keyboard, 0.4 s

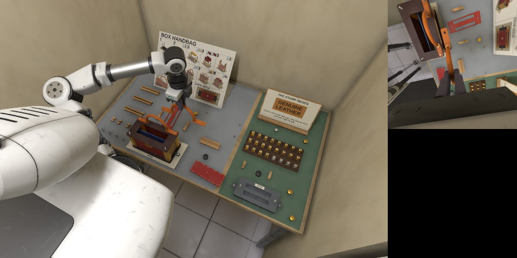R -79 721 580, 1 100 0, 45 -1 89, 11. Base. Camera 1007, -4 84 54, 100 4 0

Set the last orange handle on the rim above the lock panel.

> a95 r25 s39 x11
